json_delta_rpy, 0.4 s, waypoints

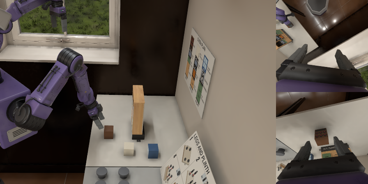R 497 -190 102, 28 -28 -92, 71 71 0, 76. L 526 204 565, 0 0 -100, 0 100 0, 94. Base. Camera -315 -1151 1069, 65 56 -51, 67 -74 5

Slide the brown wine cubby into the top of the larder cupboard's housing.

{"right": {"position": {"x": 10.6, "y": -14.5, "z": -55.5}, "rotation": {"roll": 0.3, "pitch": 0.8, "yaw": 0.5}}, "left": {"position": {"x": 1.1, "y": -1.4, "z": -0.3}, "rotation": {"roll": 0.1, "pitch": 0.1, "yaw": 0.0}}, "base": {"forward": -0.1, "left": 0.0, "turn_left": 0.0}}
